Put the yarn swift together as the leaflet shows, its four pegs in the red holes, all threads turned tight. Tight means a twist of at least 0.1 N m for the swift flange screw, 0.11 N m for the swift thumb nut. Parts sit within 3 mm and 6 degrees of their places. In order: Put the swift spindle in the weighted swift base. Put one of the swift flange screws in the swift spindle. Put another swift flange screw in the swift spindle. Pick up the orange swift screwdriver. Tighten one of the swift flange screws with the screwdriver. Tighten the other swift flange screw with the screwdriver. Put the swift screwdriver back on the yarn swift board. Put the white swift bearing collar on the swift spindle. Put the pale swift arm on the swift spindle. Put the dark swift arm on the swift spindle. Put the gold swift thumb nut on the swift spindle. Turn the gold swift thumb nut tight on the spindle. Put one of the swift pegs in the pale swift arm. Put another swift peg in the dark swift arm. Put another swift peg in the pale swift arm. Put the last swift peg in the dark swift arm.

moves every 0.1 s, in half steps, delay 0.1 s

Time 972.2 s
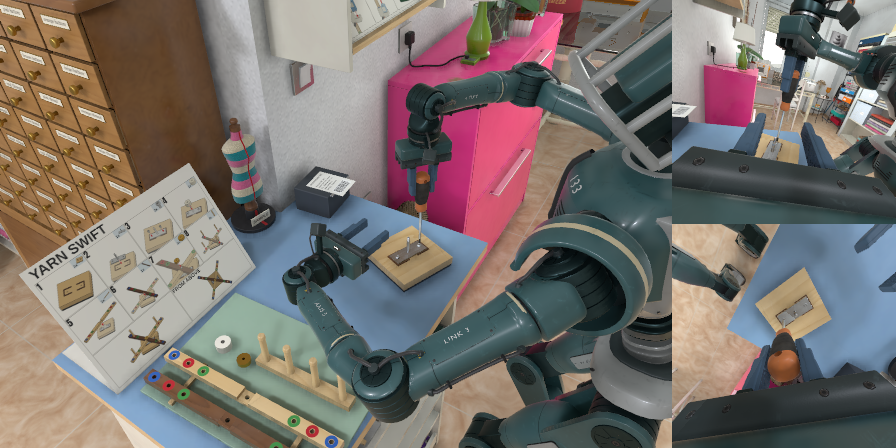C539 R534674489500600499406500467033e596633530 L509679465571498570570500429050e506668362

R500500500501396502500
R499500498500434500500
hold
R500498500500496500500
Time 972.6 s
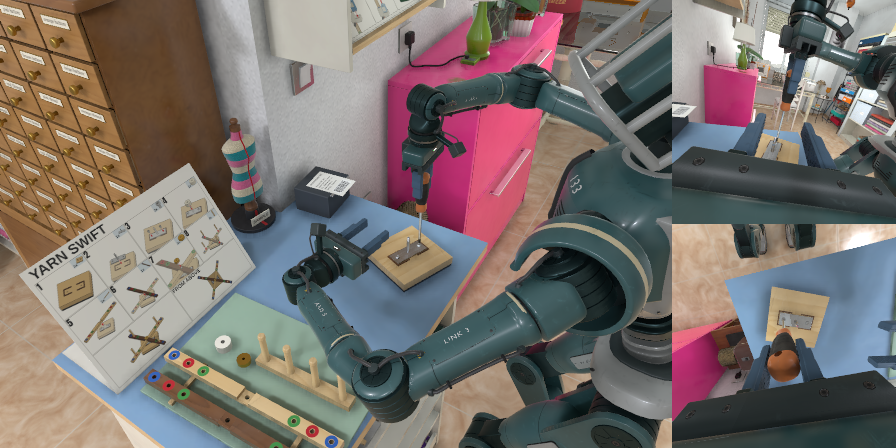C539 R534674489501600499449500414033e596634529 L509679465571498570570500429050e506668362

hold
hold
R501510502
R500516503500508500500
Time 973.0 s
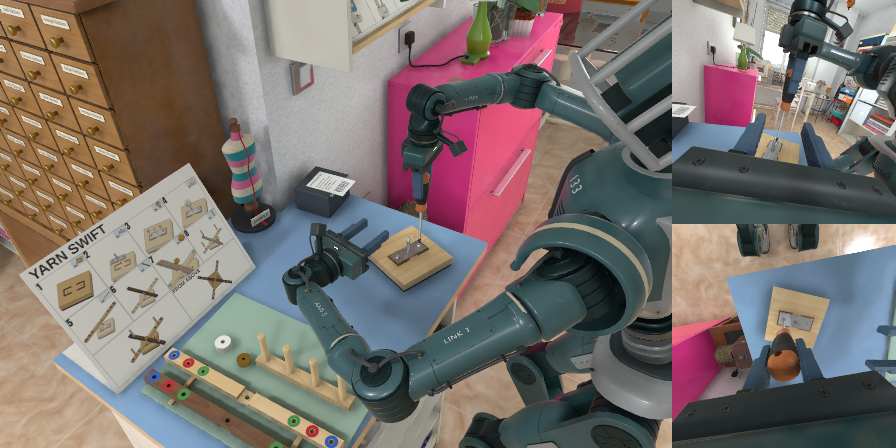C539 R534674489500600499449499414033e596634529 L509679465571498570570500429050e506668362

R500514503500546500500
R501506502500586500500
R500506500502606499500e504490502
R500506500500612497500
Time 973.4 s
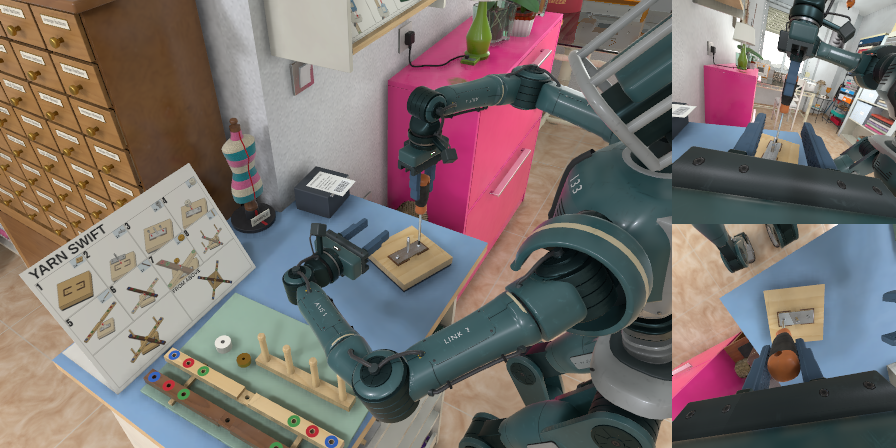C539 R534676489500600499413499450033e597634530 L509679465571498570570500429050e506668362

R500506500499612498500
R503506500499612498500
R503506500499612498500
R502506499499612498500
